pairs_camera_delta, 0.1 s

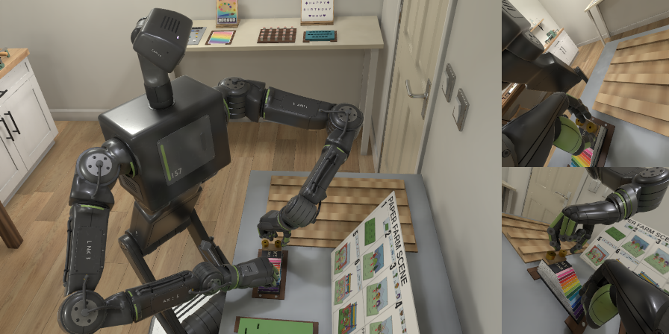R 44 309 1251, 34 51 79, 86 -51 -4, 0, tips 21 44 80, 17 48 125, 6 44 74, -10 40 66, -22 38 60. L 79 211 1305, 8 78 62, 68 41 -60, 26, tips 15 -26 124, 24 -67 125, 6 -67 125, -10 -41 63, -22 -40 58. Base. Camera 1069, -7 -78 -63

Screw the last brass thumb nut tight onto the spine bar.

R: position x=+0 y=+0 z=+0 rotation rx=+0.0 ry=+0.0 rz=+0.0 thumb thumb_x=+0 thumb_y=+0 thumb_z=+0 index index_x=+0 index_y=+0 index_z=+0 middle middle_x=+0 middle_y=+0 middle_z=+0 ring ring_x=+0 ring_y=+0 ring_z=+0 little little_x=+0 little_y=+0 little_z=+0 | L: position x=-1 y=-1 z=+2 rotation rx=-2.4 ry=-20.9 rz=-16.5 grip=-1 thumb thumb_x=+1 thumb_y=+0 thumb_z=+0 index index_x=+0 index_y=+0 index_z=+0 middle middle_x=+0 middle_y=-1 middle_z=+0 ring ring_x=+0 ring_y=+0 ring_z=+2 little little_x=+0 little_y=+0 little_z=+1 | base forward=+0 left=+0 turn_left=+0.0
